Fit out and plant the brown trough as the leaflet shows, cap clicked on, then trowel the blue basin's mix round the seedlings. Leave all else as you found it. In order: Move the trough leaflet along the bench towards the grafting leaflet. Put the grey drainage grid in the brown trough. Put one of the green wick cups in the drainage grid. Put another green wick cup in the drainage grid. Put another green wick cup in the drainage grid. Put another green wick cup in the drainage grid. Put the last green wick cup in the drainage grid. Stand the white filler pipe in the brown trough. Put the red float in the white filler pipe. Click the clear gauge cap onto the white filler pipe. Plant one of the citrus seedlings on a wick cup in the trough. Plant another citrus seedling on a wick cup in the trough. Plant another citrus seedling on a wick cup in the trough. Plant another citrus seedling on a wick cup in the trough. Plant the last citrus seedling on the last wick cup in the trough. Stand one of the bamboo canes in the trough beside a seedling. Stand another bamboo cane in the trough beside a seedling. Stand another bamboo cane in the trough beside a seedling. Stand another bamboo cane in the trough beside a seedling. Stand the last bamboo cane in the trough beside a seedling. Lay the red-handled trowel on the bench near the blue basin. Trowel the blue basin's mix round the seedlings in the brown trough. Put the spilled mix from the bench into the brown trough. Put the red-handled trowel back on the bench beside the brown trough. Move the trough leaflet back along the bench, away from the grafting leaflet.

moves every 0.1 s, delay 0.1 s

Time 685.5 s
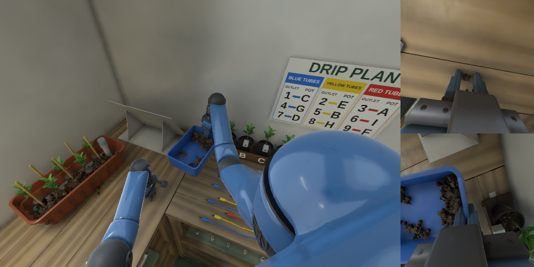C543 R507660421483598507552503586008e525625341 L438697354500600500535500594028e443624275

L500499500500500500497
hold
hold
hold
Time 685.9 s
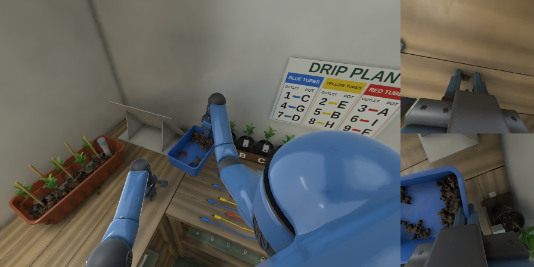C543 R507660421483598507552503586008e525625341 L438697354500600500535500594029e443624275

hold
L500500499500500500497
hold
L500499499500500500497
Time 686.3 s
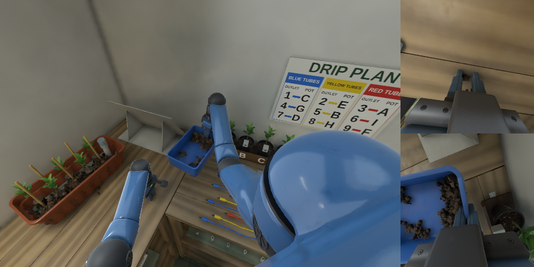C543 R507660421483598507552503586008e525625341 L438697354500600500535500594023e443624275

hold
L500500500500500500497
hold
L500499500500500500497
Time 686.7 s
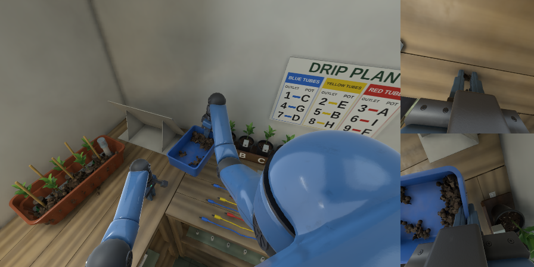C543 R507660421483598507552503586008e525625341 L438697354500600500535500594017e443624275

hold
L500499499501500500497
L500500499
L500500499500500500500
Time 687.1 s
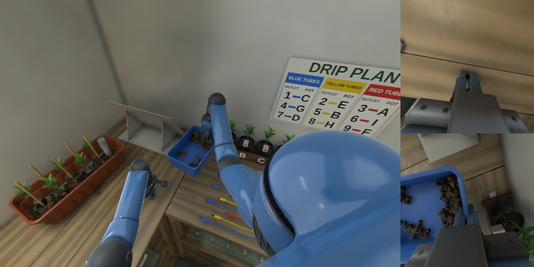C543 R507660421483598507552503586008e525625341 L438697354500600500535500594011e443624275

hold
hold
hold
L500499500500500500503
